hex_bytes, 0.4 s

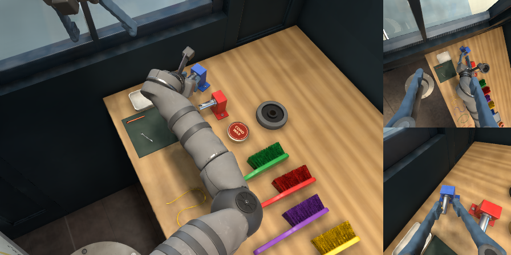R 10 768 621, 28 68 67, 92 1 -39, 29. L -186 493 532, 22 95 21, 97 -21 -7, 124. Camera 851, 2 86 50, 100 -2 0

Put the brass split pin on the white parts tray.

7FF7E58058018007FFDED8027FC7FF8008007FF000
